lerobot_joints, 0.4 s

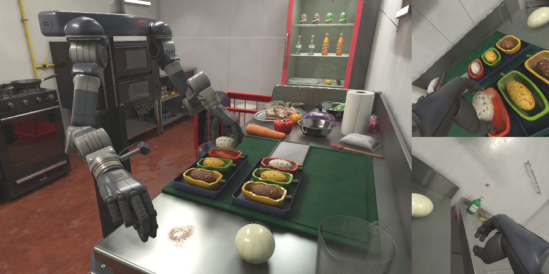R joints 61 34 -29 73 29 -36 -13, 584 -572 992, 46 -21 -86, 78 -36 50, 14, tips 15 32 124, 24 62 125, 6 61 125, -10 40 66, -21 39 60. L joints -7 39 -42 86 -3 -91 49, 523 -35 982, 1 0 -100, -100 -3 -1, 68, tips 15 -4 125, 24 -87 125, 5 -86 125, -10 -42 58, -21 -41 53. Torso joints 670. Base. Camera 890 -904 1350, -43 83 -35, 89 46 -1
{"right_j1.pos": 60.8, "right_j2.pos": 33.8, "right_j3.pos": -28.7, "right_j4.pos": 72.7, "right_j5.pos": 28.8, "right_j6.pos": -36.1, "right_j7.pos": -13.4, "right_grip.pos": 15, "right_thumb_x.pos": 14.9, "right_thumb_y.pos": 32.2, "right_thumb_z.pos": 124.1, "right_index_x.pos": 23.9, "right_index_y.pos": 61.6, "right_index_z.pos": 125.2, "right_middle_x.pos": 6.3, "right_middle_y.pos": 61.4, "right_middle_z.pos": 125.3, "right_ring_x.pos": -9.7, "right_ring_y.pos": 40.3, "right_ring_z.pos": 65.6, "right_little_x.pos": -21.4, "right_little_y.pos": 39.3, "right_little_z.pos": 59.6, "left_j1.pos": -7.2, "left_j2.pos": 39.1, "left_j3.pos": -42.1, "left_j4.pos": 86.2, "left_j5.pos": -2.6, "left_j6.pos": -91.1, "left_j7.pos": 49.3, "left_grip.pos": 71, "left_thumb_x.pos": 15.4, "left_thumb_y.pos": -4.0, "left_thumb_z.pos": 124.7, "left_index_x.pos": 23.8, "left_index_y.pos": -87.4, "left_index_z.pos": 125.2, "left_middle_x.pos": 5.5, "left_middle_y.pos": -86.0, "left_middle_z.pos": 125.0, "left_ring_x.pos": -10.2, "left_ring_y.pos": -41.9, "left_ring_z.pos": 58.4, "left_little_x.pos": -21.5, "left_little_y.pos": -41.0, "left_little_z.pos": 52.6, "t1.pos": 670.0, "forward.pos": 0.0, "left.pos": 0.0, "turn_left.pos": 0.0}

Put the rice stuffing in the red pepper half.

{"right_j1.pos": 60.8, "right_j2.pos": 33.8, "right_j3.pos": -28.7, "right_j4.pos": 72.7, "right_j5.pos": 28.8, "right_j6.pos": -36.1, "right_j7.pos": -13.4, "right_grip.pos": 15, "right_thumb_x.pos": 14.9, "right_thumb_y.pos": 32.1, "right_thumb_z.pos": 124.0, "right_index_x.pos": 23.7, "right_index_y.pos": 62.1, "right_index_z.pos": 125.2, "right_middle_x.pos": 6.3, "right_middle_y.pos": 61.0, "right_middle_z.pos": 124.7, "right_ring_x.pos": -9.7, "right_ring_y.pos": 40.3, "right_ring_z.pos": 65.7, "right_little_x.pos": -21.3, "right_little_y.pos": 39.4, "right_little_z.pos": 59.6, "left_j1.pos": -7.3, "left_j2.pos": 37.8, "left_j3.pos": -42.3, "left_j4.pos": 85.5, "left_j5.pos": -2.9, "left_j6.pos": -90.0, "left_j7.pos": 49.7, "left_grip.pos": 55, "left_thumb_x.pos": 16.1, "left_thumb_y.pos": -8.7, "left_thumb_z.pos": 124.2, "left_index_x.pos": 23.5, "left_index_y.pos": -83.8, "left_index_z.pos": 125.2, "left_middle_x.pos": 5.4, "left_middle_y.pos": -84.0, "left_middle_z.pos": 124.9, "left_ring_x.pos": -10.4, "left_ring_y.pos": -41.3, "left_ring_z.pos": 58.3, "left_little_x.pos": -20.8, "left_little_y.pos": -40.1, "left_little_z.pos": 53.1, "t1.pos": 670.0, "forward.pos": -0.1, "left.pos": 0.1, "turn_left.pos": 0.0}
